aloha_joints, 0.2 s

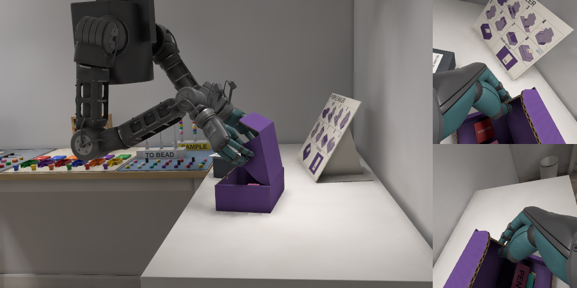R joints -12 3 5 127 -13 -72 102, 497 -322 165, 72 32 -62, 14 -94 -32, 2, tips 14 38 124, 21 53 125, 3 56 125, -12 54 122. L joints 32 -4 -68 91 -19 -102 162, 508 -104 165, 69 -38 -62, -23 -92 32, 1, tips 15 -36 124, 21 -51 126, 4 -53 126, -13 -52 122. Torso joints 514. Base. Camera 738 -1619 422, -24 96 -17, 97 24 -5
[0.565, -0.062, -1.180, 1.581, -0.324, -1.783, 2.821, 0.01, 0.015, -0.036, 0.124, 0.021, -0.051, 0.126, 0.004, -0.053, 0.126, -0.013, -0.052, 0.122, -0.213, 0.052, 0.088, 2.225, -0.221, -1.261, 1.785, 0.02, 0.014, 0.038, 0.124, 0.021, 0.053, 0.125, 0.003, 0.056, 0.125, -0.012, 0.054, 0.122, 0.514, 0.000, 0.000, 0.000]

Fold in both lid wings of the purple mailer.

[0.523, -0.014, -1.288, 1.595, -0.442, -1.716, 2.927, 0.00, 0.018, -0.055, 0.117, 0.020, -0.041, 0.122, 0.004, -0.048, 0.124, -0.012, -0.046, 0.120, -0.377, 0.108, 0.054, 2.225, -0.257, -0.999, 1.927, 0.01, 0.018, 0.054, 0.119, 0.020, 0.045, 0.122, 0.004, 0.048, 0.121, -0.012, 0.049, 0.120, 0.514, 0.000, 0.000, 0.000]
